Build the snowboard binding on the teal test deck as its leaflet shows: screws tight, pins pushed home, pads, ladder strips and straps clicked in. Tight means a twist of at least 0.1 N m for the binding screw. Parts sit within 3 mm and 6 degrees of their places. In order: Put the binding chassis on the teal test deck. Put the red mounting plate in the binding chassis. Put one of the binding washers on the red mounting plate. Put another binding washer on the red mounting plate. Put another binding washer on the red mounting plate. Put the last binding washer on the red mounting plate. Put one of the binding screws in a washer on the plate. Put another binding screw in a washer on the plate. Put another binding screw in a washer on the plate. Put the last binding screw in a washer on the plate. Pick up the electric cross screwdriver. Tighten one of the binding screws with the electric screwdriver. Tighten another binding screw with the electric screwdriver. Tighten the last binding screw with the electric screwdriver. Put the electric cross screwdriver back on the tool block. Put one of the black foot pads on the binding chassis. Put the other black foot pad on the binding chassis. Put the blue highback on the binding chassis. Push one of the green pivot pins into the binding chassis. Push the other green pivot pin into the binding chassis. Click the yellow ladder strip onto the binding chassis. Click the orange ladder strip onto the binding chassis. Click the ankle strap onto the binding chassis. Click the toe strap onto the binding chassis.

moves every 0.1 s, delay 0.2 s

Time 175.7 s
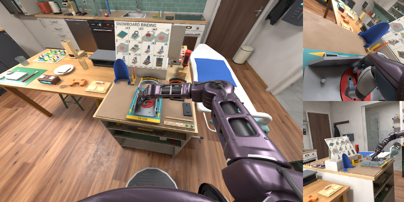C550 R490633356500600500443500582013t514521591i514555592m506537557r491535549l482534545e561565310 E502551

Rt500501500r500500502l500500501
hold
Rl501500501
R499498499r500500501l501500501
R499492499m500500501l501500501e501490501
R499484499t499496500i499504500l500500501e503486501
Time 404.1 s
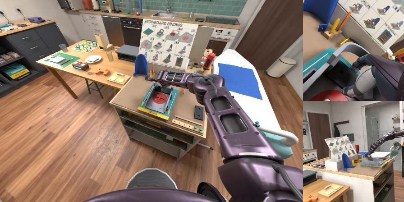C549 R527630388499600501539499592041t512510605i520562605m505564605r492535548l482535544e553561313 E500550

R499498498
Rt501518497i499490498m500489497
hold
Rt501520496i499488497m500487496
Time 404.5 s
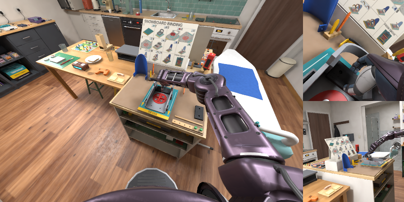C549 R527629388499600501539499592037t513513604i520562605m505564605r492536548l482535543e553560312 E500550

Rt501521495
Rt502523495i499487497m499486496
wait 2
R499500498t502526493i498485496m499484495
R499502498
Rt501518496i499492498m500491497r500500501l500500501
Rt501502500i500505501m500503500l501498503
R499502499t500490500i501514500m501512500r500499504l500499504
R499502499t500487500i501515500m500513500
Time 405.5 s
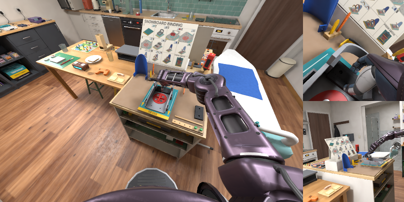C549 R527630388499600501539499592037t513513605i519562605m505564605r492536548l482535543e554560313 E500550

Rt500485499i501516499l500500502
Rt500486499i500505500m500504500r500500502
Rt500495499l500500501
Rt500501500i500498500r500500502l500500501
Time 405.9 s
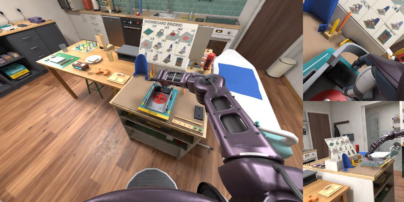C549 R527630388499600501539500592060t513504605i520577605m505576605r492535552l482534547e553561313 E500550

Rl500500501
Rt500503501i500499500m500499500r500500502l500500501
hold
hold
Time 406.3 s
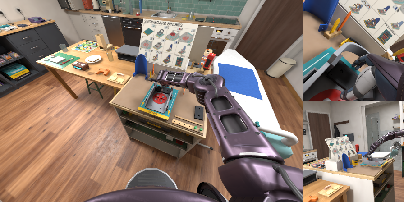C549 R527630388499600501539500592064t513500604i520577605m505577605r492535554l482534548e553561313 E500550

R499496499r500499501l501499501
R499493499
R499492499
R499493499
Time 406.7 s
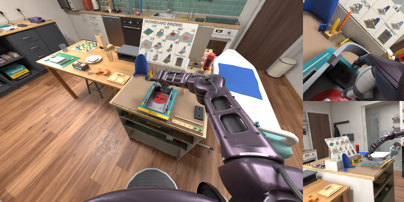C549 R527630388499600501539500592062t513502605i520577605m505577605r492534555l482533549e553560313 E500550

R500495499
hold
hold
Rt500504500i500494500m500494500
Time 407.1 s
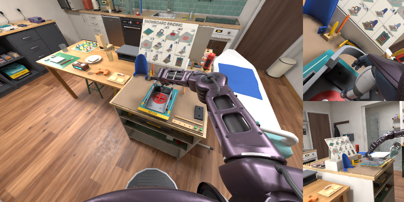C549 R527627388499600501539499592062t513502605i520577605m505577605r492534556l482533550e554559313 E500550

Rt500510500i500488500m500488500
Rt500510500m500488500
Rt500510500i500489500m500488500
Rt500510500i500495500m500495500
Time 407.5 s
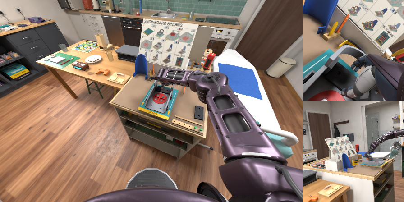C549 R527627388499600501539499592048t513508605i520569606m505569606r492534556l482533550e554559313 E500550

Rt500509500i500495500m500495500
Rt500503499i500497499m500497499
Rt501515496i499489498m500489497r500500498l500500499
Rt500506498i499496499m500497499r500500499l500501500
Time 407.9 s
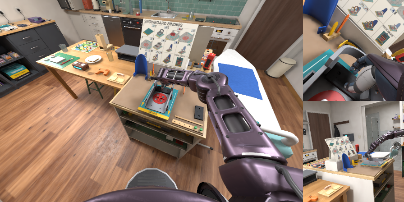C549 R527627388499600501539500592029t513519605i520561605m505560605r492534556l482533550e554559313 E500550

Rt501516496i499493499m500494498r500500498l500501498
Rt499494502i500503501m500504502r500500501l500500501
hold
Ri501504501
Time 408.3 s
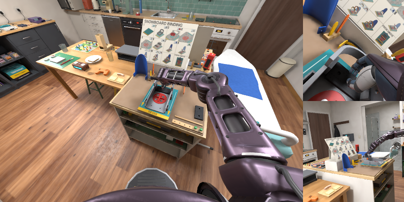C549 R527627388499600501539500592010t513530602i519553604m505553603r492534554l482533549e554559313 E500550

hold
hold
R499502499
R499505499
R499508499
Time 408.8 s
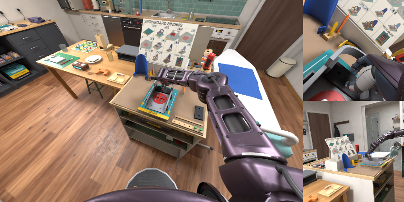C549 R527627388499600501539499592024t512521605i520557605m505557606r492534556l482533550e554559313 E500550

R499510499
R499511499
R499516499t501500500
R499522499
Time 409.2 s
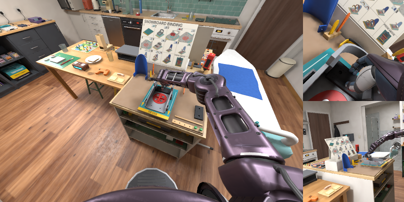C549 R527629388499600501539499592024t512521604i520557605m505557605r492534556l482533550e554561313 E500550

R499527500
R499528500
R499528500t501502501i500499500m500498500
Rt502508499i499495499m500495499r500500498l500500498
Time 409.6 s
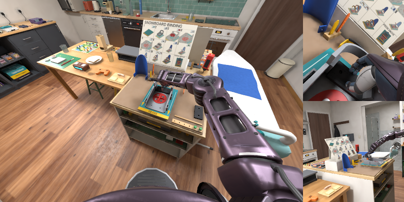C549 R527630390498600502539498592024t512521603i520557605m505558605r492534556l482533550e553563315 E500550

Rt502515497i499492498m500492498
Rt503519495i499490497m500490497r500500497l501500498
Rm500494498l501500498
Rt503514497i499494499m500499500r500500498
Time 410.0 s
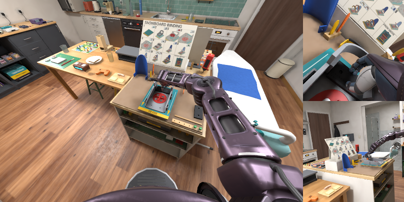C549 R527630391498600502539499592022t511522603i520558605m505555604r492534554l482533549e552563316 E500550

R503521504t503508500i500501501m500502501r500500498l500500498
R503514505t503504502i500504502m500504502r500500498l500500498
R503508504t503501502i501505502m500504502r500500498
R503501503t503501501i501505501m500504501r500500498l500501498
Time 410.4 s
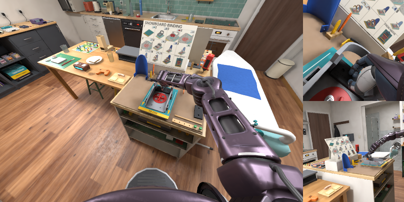C549 R526630390498600501538500592009t510527601i519549603m505550602r492534552l483533547e553563316 E500550

R501496501t502501501i500504501m500503501r500501499l500501499e503490501
R500492500t501501500l500501500
R499491499t500494501i500507501m500506501r500500501l500500501
Rt500484501i501515501m500515501r500500503
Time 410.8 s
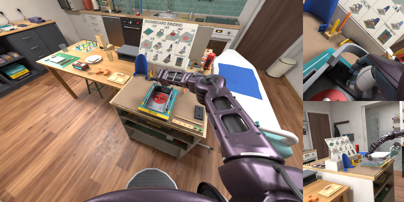C549 R527629388499600500539500592016t512525603i520554604m505554604r492534550l482534545e554560313 E500550

Rt500478501i501519501m500520501l500499505
Rt500482500i500516500m500516500r500500502l500499504
Rr500500502
Rl500500501
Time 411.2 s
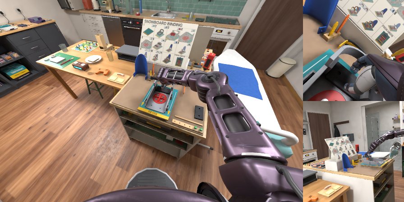C549 R527627388499600501539500592043t512513605i520568606m505568606r492534552l482533546e554558313 E500550

Rr500500502
hold
Rr500500502
hold
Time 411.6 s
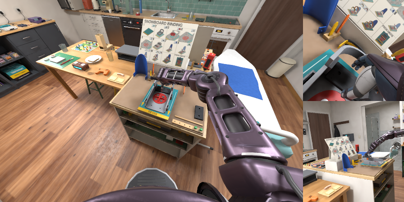C549 R527627388499600501539499592062t512502604i520577606m505576605r492534555l482533550e554558313 E500550

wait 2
R499503499
R499507499
R499508499
R499507499
R499504499
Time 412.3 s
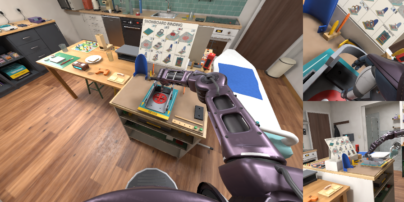C549 R527628388499600501539500592062t512502604i520577606m505576605r492534556l482533550e554559313 E500550

hold
hold
Rt500506500i500496500m500495500
hold
Ri500496500m500495500
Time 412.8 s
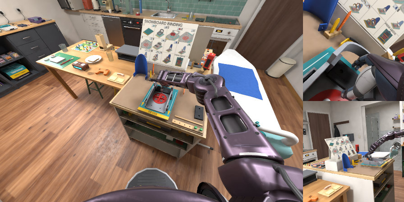C549 R527630388499600501539500592062t512502604i520577606m505576605r492534556l482533550e553561313 E500550

Rt501500500i500496500m500495500
Ri500496500m500495500
Ri500496500m500495500
Ri500496500m500495500
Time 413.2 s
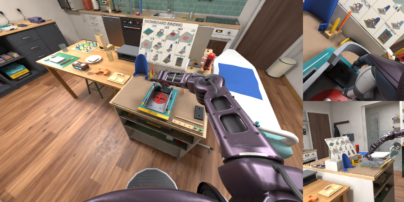C549 R527630388499600501539500592053t512506604i520572606m505571605r492534556l482533550e553561313 E500550

Rt500501500i500496500m500500499
Ri500495500m500501500
Rt500502500i500500499m500499499
Rt500507500i500498499m500496499r500500499
Rt500511500i500496500m500493499r500500497l501500498
Rt501512500i500494500
hold
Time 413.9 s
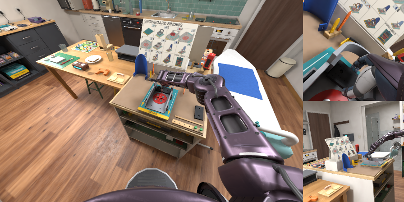C549 R527630388499600501539500592048t513507604i520567605m505567605r492534555l482533549e553561313 E500550

Ri499494499m500493499r499500498l500500498
Rr499500498
Rr500500498l500500498
Rt501515499i500493500m500492499r500500498l501501498
Rt502524496i499488498m499488497r500500498
Rt502531493i499485497m499484495r500501498l500501498
Rt502528495i499486498m499486496r500501498
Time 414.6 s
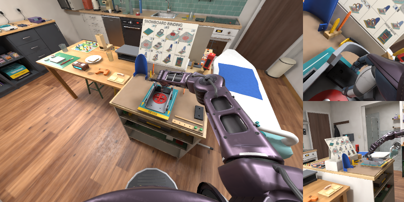C549 R527630388499600501539500592047t513507605i520567605m506567605r492534551l482533546e553561313 E500550

R499502499t502522496i499491498m500489497
R499502499i499491499r500501499
R499500499t502521495m500488497
R499499499t502522495i499490498m500487497
